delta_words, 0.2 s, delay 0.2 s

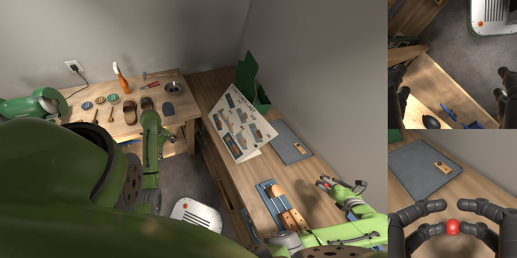R 641 653 145, 30 64 71, 92 0 -39, 12, tips 18 -14 131, 18 14 130, -18 17 132, -18 -17 131. L -160 668 336, 7 100 2, -45 5 -89, 126, tips 18 74 147, 18 -74 147, -18 -74 147, -18 74 147. Base. Camera 1588, 0 83 56, 100 0 0

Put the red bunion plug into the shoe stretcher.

R left 11 down 1 near 97 ccw 3 open 1i500500500m500485492r500514492 L right 0 tipaway 0 B500500500
